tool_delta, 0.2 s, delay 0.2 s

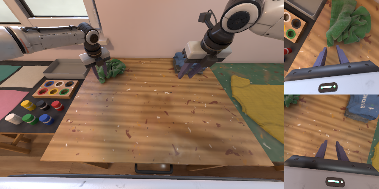R 194 300 359, -6 94 33, 99 2 10, 37. L -246 409 489, -15 97 21, 78 -2 63, 41. Base. Camera 1303, 0 77 63, 100 0 0

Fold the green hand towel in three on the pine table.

R486507500500497494500 L503494525503498496500 B500500500
